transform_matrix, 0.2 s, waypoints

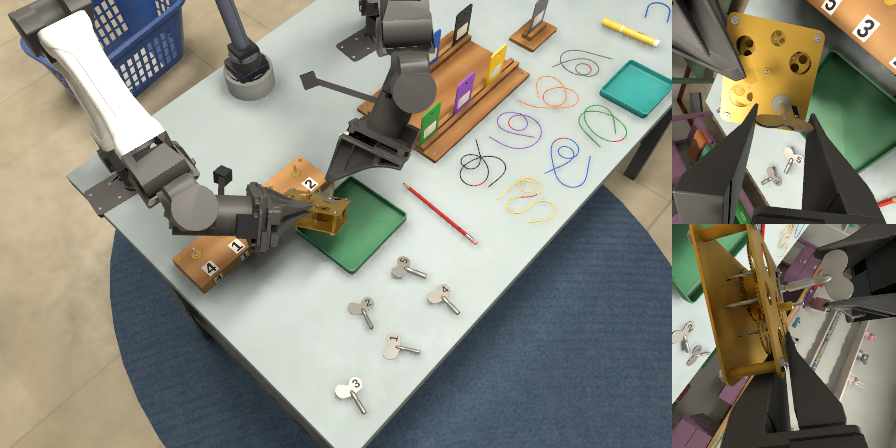R 408 -146 146, 47 82 -32, -37 51 78, 5. L 389 -72 153, 16 -66 -74, -45 62 -65, 43. Camera 857 -385 898, -44 29 -85, 62 79 -5
right matrix: -0.803 -0.370 0.468 0.408 0.246 0.510 0.825 -0.146 -0.543 0.777 -0.318 0.146; gripper: 0.005
left matrix: -0.880 -0.446 0.164 0.389 -0.435 0.616 -0.656 -0.072 0.192 -0.649 -0.736 0.153; gripper: 0.043

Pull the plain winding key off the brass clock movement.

right matrix: -0.806 -0.371 0.462 0.407 0.243 0.504 0.829 -0.145 -0.540 0.780 -0.316 0.147; gripper: 0.004
left matrix: -0.882 -0.444 0.158 0.388 -0.429 0.620 -0.657 -0.070 0.194 -0.647 -0.737 0.154; gripper: 0.033
